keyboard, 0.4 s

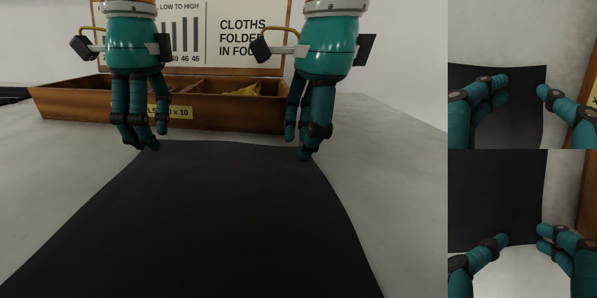R 112 125 239, 0 100 2, 14 -2 99, 34, tips 0 -26 145, 12 25 147, -12 25 147. L -109 123 263, 0 100 -1, 14 1 99, 34, tips 0 26 146, 12 -25 147, -12 -25 147. Base. Head 8 30. Camera 153, 0 50 87, 100 0 0

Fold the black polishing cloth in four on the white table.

R> f10 L> f11
